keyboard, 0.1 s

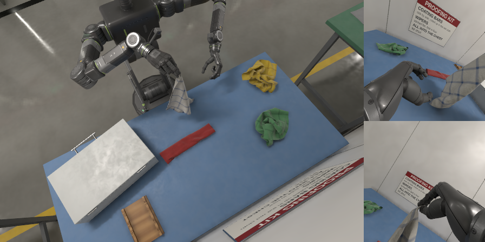R -67 737 524, 58 70 -42, 48 -71 -52, 0, tips 12 37 125, 25 44 123, 6 50 126, -10 43 56, -22 41 51. L 86 1001 699, -61 45 -65, -71 4 70, 44, tips 15 -17 124, 24 -76 125, 6 -76 125, -10 -41 66, -21 -40 59. Base. Camera 2019, -6 92 38, 100 6 0

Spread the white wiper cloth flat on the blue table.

L> a1 f2 j1
